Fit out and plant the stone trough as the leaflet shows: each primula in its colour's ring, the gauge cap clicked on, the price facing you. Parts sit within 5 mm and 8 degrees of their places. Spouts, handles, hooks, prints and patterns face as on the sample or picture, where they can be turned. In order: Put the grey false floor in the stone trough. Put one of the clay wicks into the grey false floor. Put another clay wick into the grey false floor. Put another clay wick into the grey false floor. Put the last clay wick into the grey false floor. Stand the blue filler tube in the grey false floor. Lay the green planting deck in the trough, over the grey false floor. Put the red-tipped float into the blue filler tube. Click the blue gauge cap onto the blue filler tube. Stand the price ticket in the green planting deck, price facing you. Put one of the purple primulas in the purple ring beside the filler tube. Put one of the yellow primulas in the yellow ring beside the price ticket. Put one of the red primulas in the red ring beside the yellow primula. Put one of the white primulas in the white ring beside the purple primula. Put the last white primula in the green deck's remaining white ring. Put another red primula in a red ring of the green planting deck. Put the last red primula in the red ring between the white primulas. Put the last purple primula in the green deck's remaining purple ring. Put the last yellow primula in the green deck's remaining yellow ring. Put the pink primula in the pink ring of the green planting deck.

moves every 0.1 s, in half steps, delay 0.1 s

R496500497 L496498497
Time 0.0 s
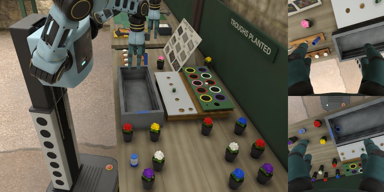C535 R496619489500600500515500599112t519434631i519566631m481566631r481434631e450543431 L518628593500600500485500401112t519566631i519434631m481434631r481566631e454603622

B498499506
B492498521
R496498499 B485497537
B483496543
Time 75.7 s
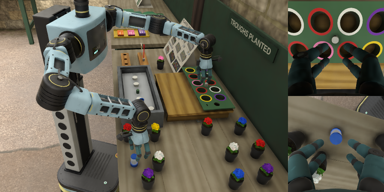C535 R499693424500600500462500592048t519467631i519532631m481532631r481468631e434603404 L589676543508600501513500401030t519523631i519477631m481477631r481523631e522614585

hold
hold
R498498502
hold
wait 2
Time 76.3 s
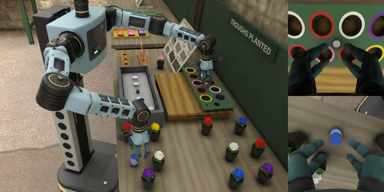C535 R499693424500600500462500592048t519467631i519532631m481532631r481468631e434603404 L590676543509600502513500401030t519523631i519477631m481477631r481523631e521615585

hold
L496498500
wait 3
L496514502498500500500
L496528502
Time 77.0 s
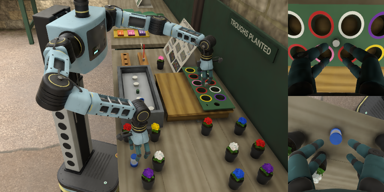C535 R499693424500600500462500592048t519467631i519532631m481532631r481468631e434603404 L590677542509600501513500401030t519523631i519477631m481477631r481523631e521615585

L496538502
L498538502
L498528502
hold
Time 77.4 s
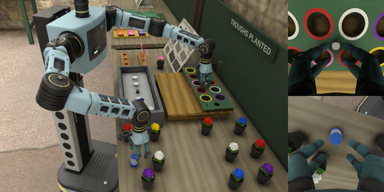C535 R499693424500600500462500592048t519467631i519532631m481532631r481468631e434603404 L590683543508600501513500401030t519523631i519477631m481477631r481523631e521617584

hold
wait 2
Lt500494500i500506500m500505500r500495500
hold
L496498502t500494500m500506500
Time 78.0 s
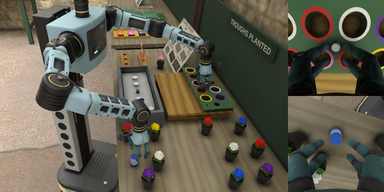C535 R499693424500600500462500592048t519467631i519532631m481532631r481468631e434603404 L590684543509600501513500401025t519520632i519479631m481479631r481521631e521618584

Lt500494500i500506500m500506500r500495500
Lt500494500i500506500m500506500
Lt500494500i500506500m500506500r500496501
Lt500499499i500500499m500506500r500496500
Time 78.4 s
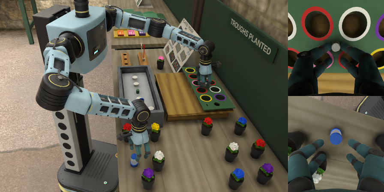C535 R499693424500600500462500592048t519467631i519532631m481532631r481468631e434603404 L590684542509600501513500401015t519515632i519484632m481486631r481516631e521618584

Lm500506500r500495500
Lm500506500r500494500
Lm500506500r500495500
Lr500495500
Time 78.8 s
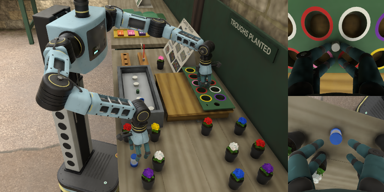C535 R499693424500600500462500592048t519467631i519532631m481532631r481468631e434603404 L590684542509600501513500401016t519515631i519483631m481493631r481510631e521618584

Lr500495500
Lt500492497i500512496m500511494r500489495
Lt500484493i500523489m500522486r500478487
Lt500479489i500531483m500530479r500471480
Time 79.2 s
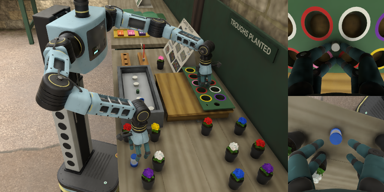C535 R499693424500600500462500592048t519467631i519532631m481532631r481468631e434603404 L590684542508600501513500401012t519513630i519485630m481496631r481506631e521618584

hold
L498490502
L498478502502500500500t500486494i500522490m500522487r500479488
L498464502506500500500t500489496i500519492m500518490r500483491
L496454500508500500500t500486494i500522490m500521487r500480488
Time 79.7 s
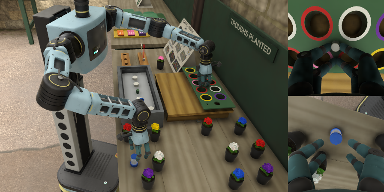C535 R499693424500600500462500592048t519467631i519532631m481532631r481468631e434603404 L590682543508600502513501401012t519513630i519484631m481496631r481506631e521617583

L486448499t500484493i500525487m500524485r500477486
L470442497t500483492i500529485m500526483r500475484
L446444498t500482491i500532482m500529480r500472481
L416450495502500500500
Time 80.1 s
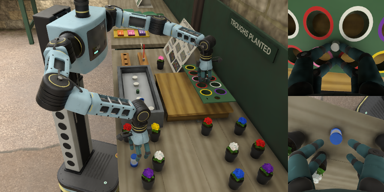C535 R499693424500600500462500592048t519467631i519532631m481532631r481468631e434603404 L586674542508600505513504401012t519512630i519484631m481496631r481506631e522614588

L390460494i500531482
L372466491
L362472491
L358476491
